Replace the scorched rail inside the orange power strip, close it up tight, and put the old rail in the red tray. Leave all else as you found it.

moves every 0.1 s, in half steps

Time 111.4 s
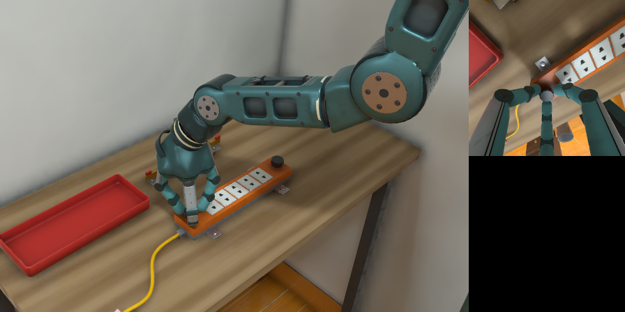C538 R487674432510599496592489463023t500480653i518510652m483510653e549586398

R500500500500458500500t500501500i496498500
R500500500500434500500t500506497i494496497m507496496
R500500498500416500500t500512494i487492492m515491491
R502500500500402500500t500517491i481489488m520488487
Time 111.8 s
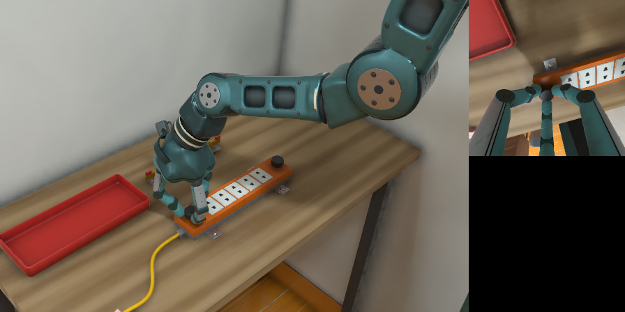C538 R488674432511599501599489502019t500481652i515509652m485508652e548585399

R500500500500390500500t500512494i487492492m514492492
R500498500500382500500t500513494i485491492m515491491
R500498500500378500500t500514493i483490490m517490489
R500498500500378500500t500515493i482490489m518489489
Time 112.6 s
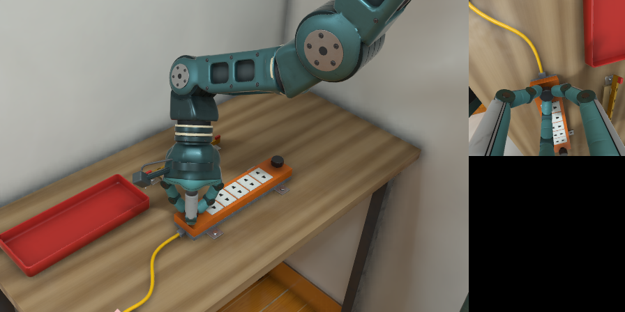C538 R488674433498599511489489599018t500482652i515509651m486508652e532579411

R500498500500378498500
R502498500500378500500
R502498500500378500500
R500498500502378500500
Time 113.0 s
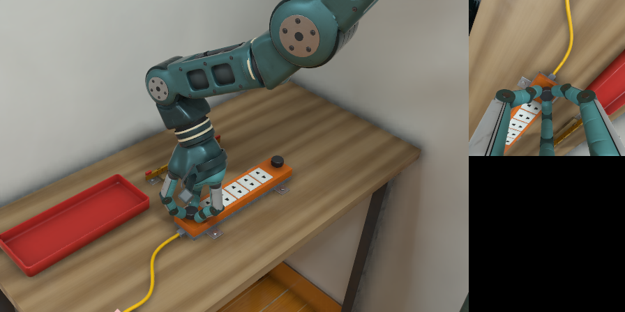C538 R488674433491599505418489556018t500482652i515509651m486508652e525576412

R500498500502378500500
R500498500502376500500
R500498500500378500500
R500498500500378502500
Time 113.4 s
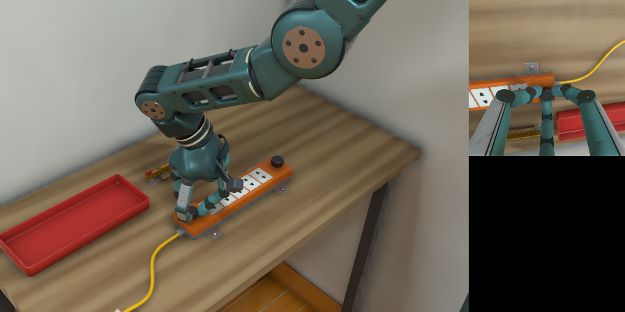C538 R487674433490599496404490475018t500482652i515509651m486508652e526578407

R500498500500378502500
R500498500502376501500
R500498500502376501500
R500498498500376502500
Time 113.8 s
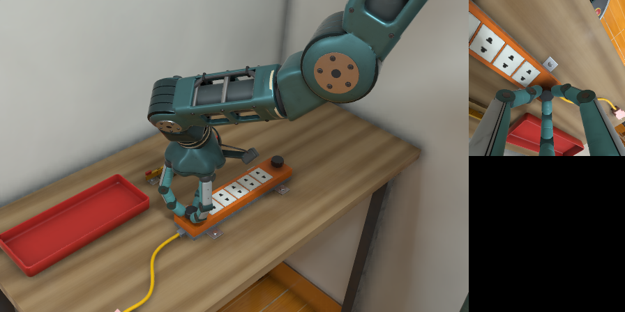C538 R487674433496599490456489411018t500482652i515509651m486508652e535582401

R500498498500378502500
R502500500500382502500
R501498498501386504500
R502498500499396504500
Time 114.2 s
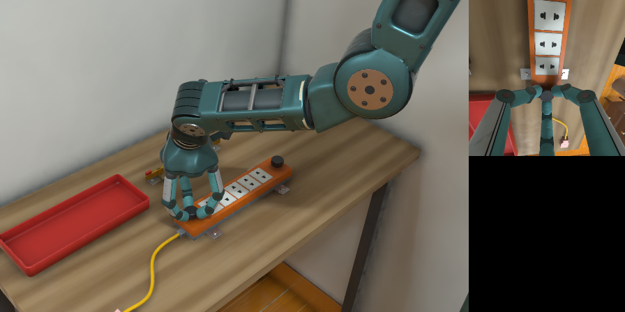C538 R487674432505599490536489407018t500482652i515509651m486508652e545585398

R500500500499406502500
R500498500500416502500
R500498500501444504500
hold
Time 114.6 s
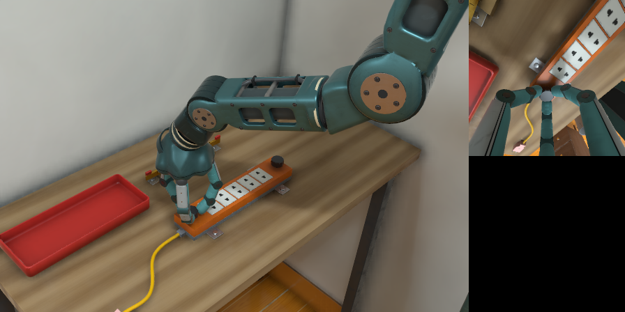C538 R487674432509599494580489441018t500482652i515509651m486508652e548585397

hold
hold
R500498500500508500500t500508496i490494494m510494494
R500498502500520500500t500501500i499499500m501499500
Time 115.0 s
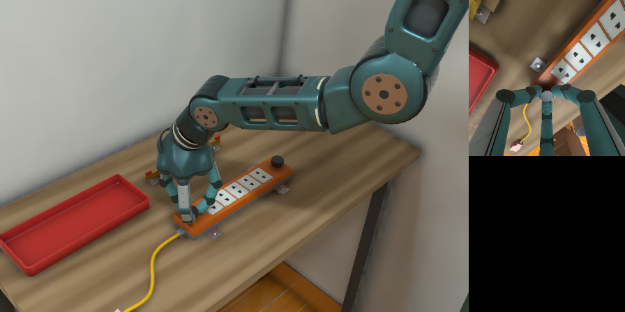C538 R487674432509599494580489441018t500482652i515509651m486508652e548585397

R502498501500546500500t500499500i501500500m499500500
R502500500500570502500t500499500i501501500m499501500
R502500500500584502500t500498499i502501499m499501499
R500500500500598500500t500498499i503502500m498501499
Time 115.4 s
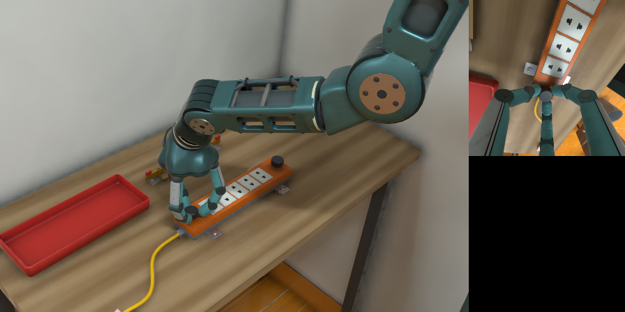C538 R488674432506599491549489413023t500479652i516509651m483510652e547585397

R498500500500610500500t500498499
R498500500500618500500m499501500
R500500500500622500500t500499500m498501500
R500498500500622500500t500500501i501501501
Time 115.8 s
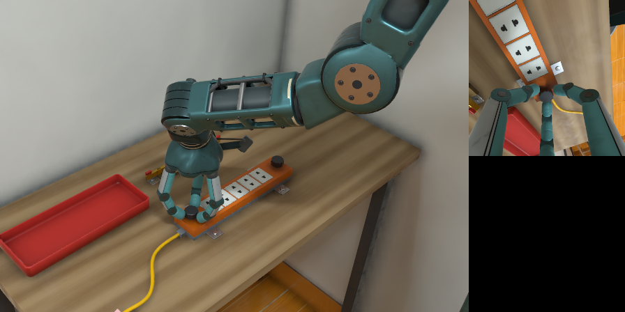C538 R488674432497599489471489405027t500477651i519511652m482511652e538583400

R500498500500622500500t500500501
R500500500500622500500i502501501m499501501
R500500498500622498500t500499500
R500500498500622498500
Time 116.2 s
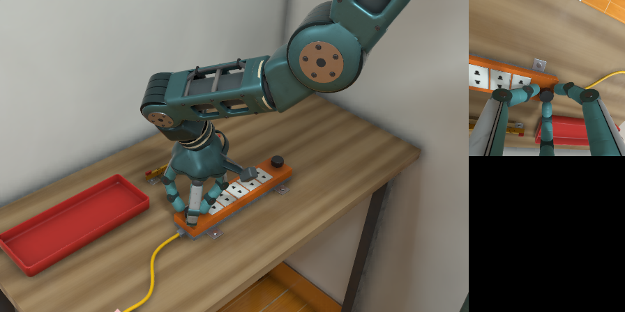C538 R488674432490599496409489460030t500477652i520512652m480512652e528579405

R500498500500622500500
R500500500500620500500
R500500500498620500500
R500500500498622500500
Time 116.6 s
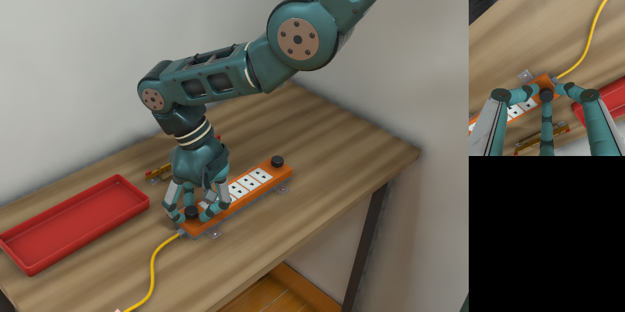C538 R487674432490599505410489542031t500476652i520512653m480512653e524576411

R500500500500622500500
R500500500500622500500
R500500500500620500500
R500500500498620500500
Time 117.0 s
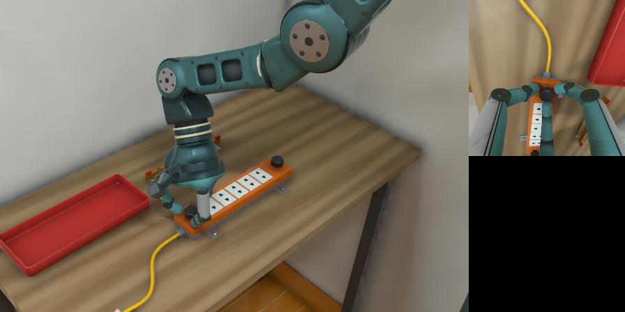C538 R488674432497599511473489596031t500476652i520512653m480512653e530578412

R498500500500622502500
R498500500500622502500
R500500500500622500500
R500500500500622500500
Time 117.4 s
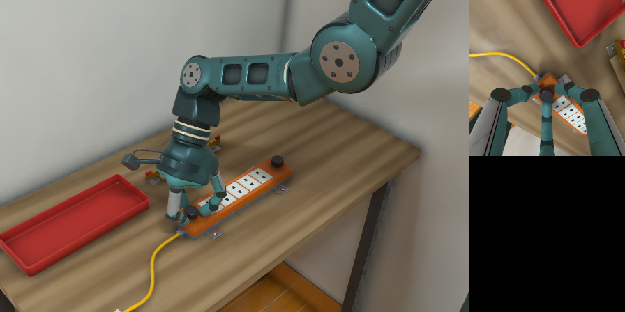C538 R487674433506599509555489583031t500476652i520512653m480512653e539582407

R500500500500620500500
R500500500500618502500
R500500500500612502500
R500500500500602502500
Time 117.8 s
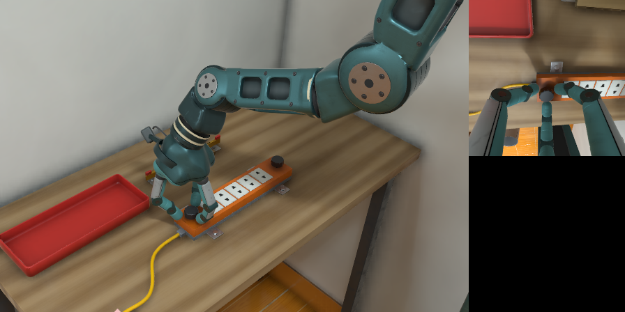C538 R488674433511599502598489516031t500476652i520512653m480512653e547585401

R500500500500592502500
R500500500500582500500
R498500500500554500500
R498500499500524500500
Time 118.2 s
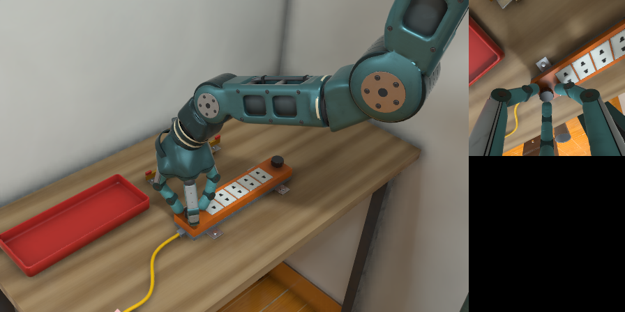C538 R487674433510599496592489462031t500476652i520512653m480512653e549585398

hold
hold
R502500500500498500500t500502500i498499500m502499500
R502500500500496500500t500505500i495497500m505497500
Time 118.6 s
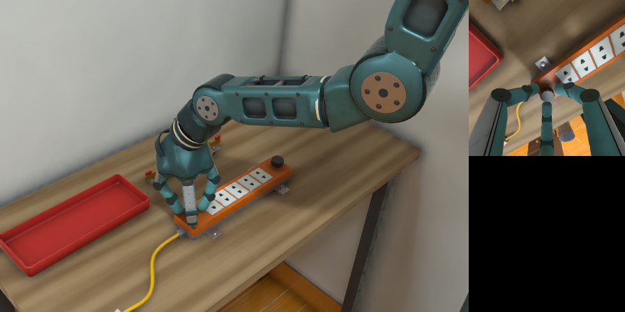C538 R487674432510599496591489461030t500476652i520512653m480512653e549586398

R502500500500492500500
R500500500500482500500t500505500i495497500m505497500
R500500500500458500500t500501500i499499499m501499499
R500500500500434500500t500505497i493496496m507496496
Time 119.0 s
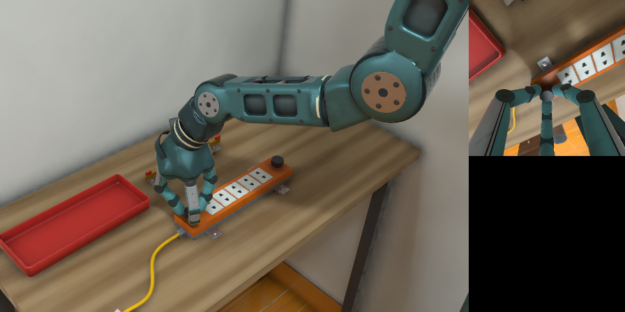C538 R487674432510599497596489474021t500480653i516509653m484509653e549585398

R500500500500416500500t500510495i487492492m514492492
R500500500500402500500t500514493i482490490m518490490
R500498498500390500500t500515493i482489490m518490490
R500498498500382500500t500515493i482489489m518490489
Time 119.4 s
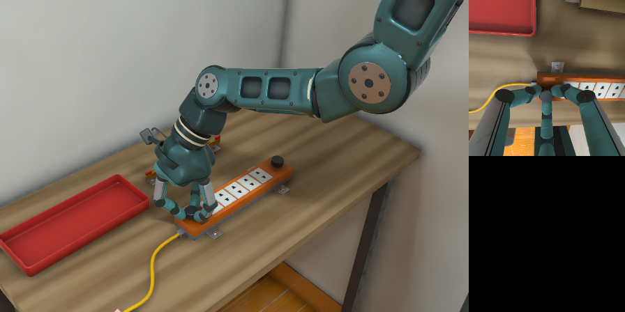C538 R488674432510599505591489539018t500481652i515509652m486508652e545585402

R500498498500378500500
R500498498500378500500
R500498498500378500500
R501498498500378498500
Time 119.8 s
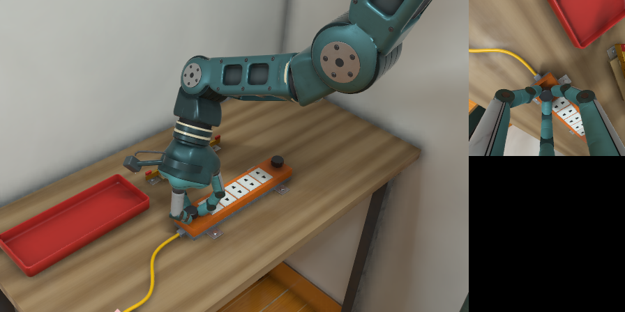C538 R488674433503599511532489594018t500482652i515509652m486508652e537582408

R501498498500376498500
R502498500500378498500
R502498500500378498500
R502498500501378498500
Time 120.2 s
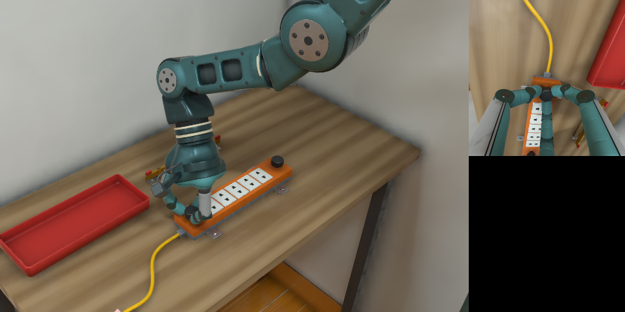C538 R488674433494599509449489586018t500482652i515509652m486508652e528577413

R502498500502376500500
R502498500502376500500
R502498500502376500500
R502498500502376500500
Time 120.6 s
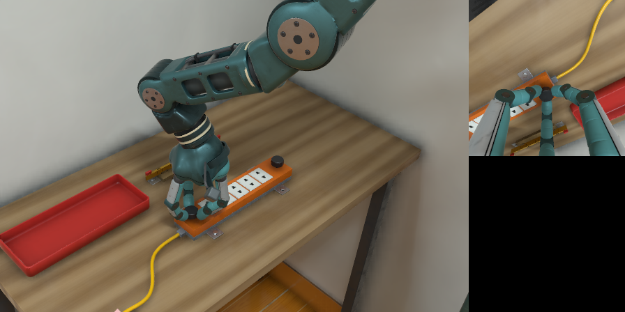C538 R487674433489599501402489518018t500482652i515508652m486508652e524576410

R502498500502376500500
R502500500502376500500
R502498500502376500500
R502498500502376501500
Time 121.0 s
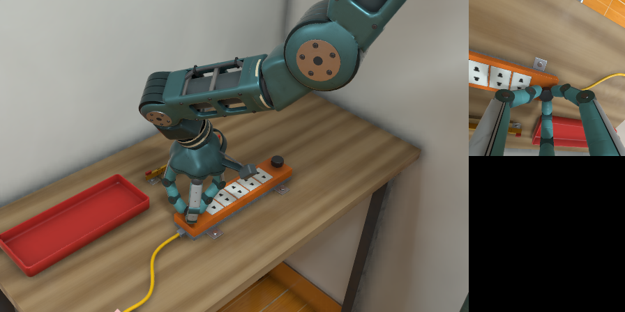C538 R487674433492599492422489438018t500481652i514508652m486508652e530580404

R500500500502376501500
R500498500502376501500
R500498500502376501500
R500500500500380502500
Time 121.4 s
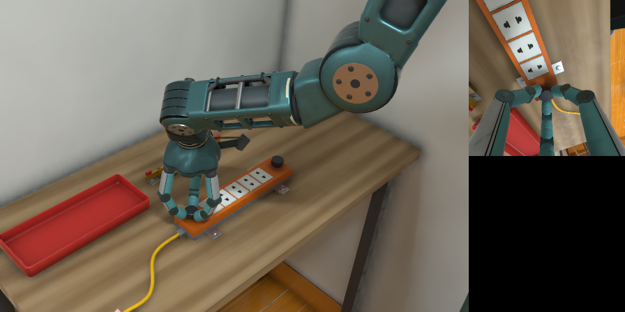C538 R487674432501599489496489401018t500481652i514508652m486508652e540584399

R500500500500386502500
R500498500501396504500i483489489m517489489
R500498500501406504500i483489489m517489489
R500498500501416504500t500515492i483489489m517489489
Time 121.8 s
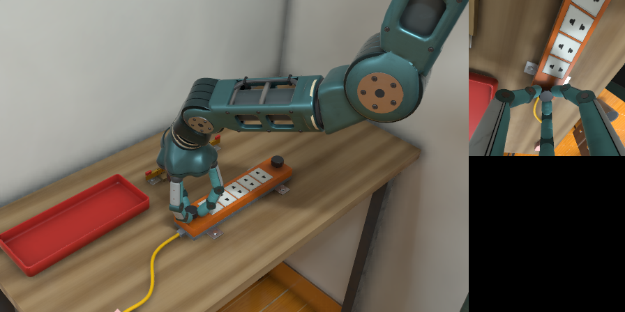C538 R488674432508599491564488424018t500481652i514508652m486508652e547585397

R498498500501444504500i483488489m517489489
Ri483488489m517489489
Ri483488489m517489489
Ri483488490m517489490
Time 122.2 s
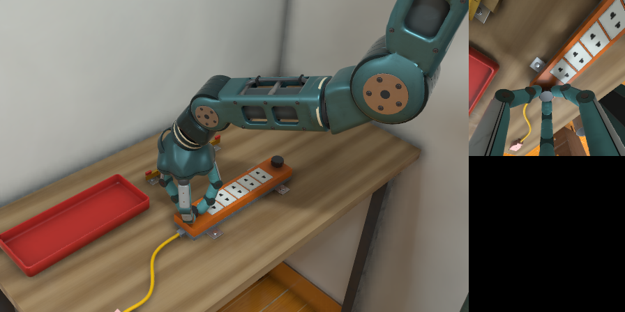C538 R488674432509599494581489442018t500482651i515508652m486508652e549586397

Ri483488490m517489490
Ri483488489m517489490
Ri483488489m517489490
Ri483488489m517489490
R499496502i483488489m517489490
Ri483488489m517489490
Ri483488489m517488489
Ri483488489m517488489
R499498502500502500500t500508497i490493495m510493495
R499498502500510500500t500501500i499499500m501499500
